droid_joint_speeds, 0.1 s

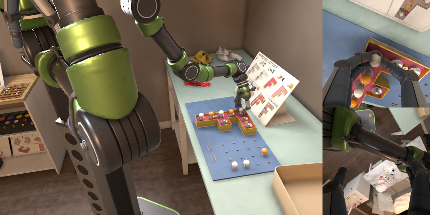R joints 29 79 128 20 115 -14, 234 -342 1600, 0 0 -100, 100 0 0, 126, tips 0 -75 146, 12 74 147, -12 74 147. L joints 56 24 55 39 -84 80, 423 607 877, -2 1 -100, 78 -62 -2, 14, tips 0 15 144, 12 -16 146, -12 -15 146. Torso joints 791. Base. Camera 624 -626 1736, -42 71 -56, 89 45 -9

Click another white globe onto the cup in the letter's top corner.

[-0.05, 0.00, -0.01, -0.03, 0.00, 0.04, 0.00, 0.000, 0.000, 0.000, 0.000, 0.000, 0.000, 0.000, 0.000, 0.000, -0.01, 0.07, -0.18, 0.01, 0.09, -0.06, 1.00, 0.000, 0.000, 0.000, 0.000, 0.000, 0.000, 0.000, 0.000, 0.000, -0.001, 0.000, 0.000, 0.00]
